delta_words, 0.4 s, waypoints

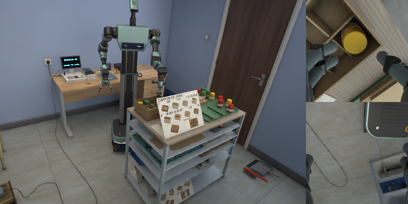R -448 950 2068, 1 100 0, 95 -1 30, 126, tips 0 -75 146, 12 74 147, -12 74 147. L 130 751 1685, 3 99 15, 18 -15 97, 57, tips 0 38 145, 12 -36 146, -12 -36 147. Base. Camera 1751, 4 45 89, 100 -9 0

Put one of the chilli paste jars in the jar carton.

R right 0 tipaway 0i500500500m500500500 L right 118 up 12 away 90 tipnear 2 ccw 8 open 1t500500501i500499500m500499500 B500500500
